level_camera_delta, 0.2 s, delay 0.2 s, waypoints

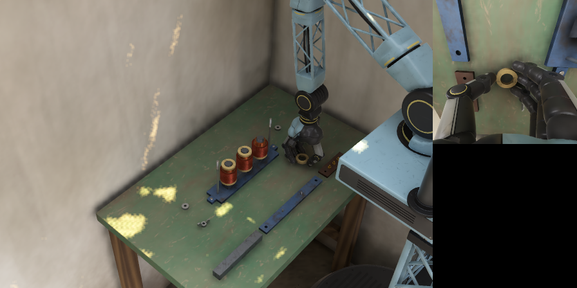R 296 1444 1403, 0 100 0, -74 0 68, 43, tips 0 -30 176, 30 22 177, 0 36 179, -30 23 177. Camera 2269, -1 70 71, 100 1 0

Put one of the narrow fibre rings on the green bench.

R500497500500500500504t500498500i500502500m500503500r500502500
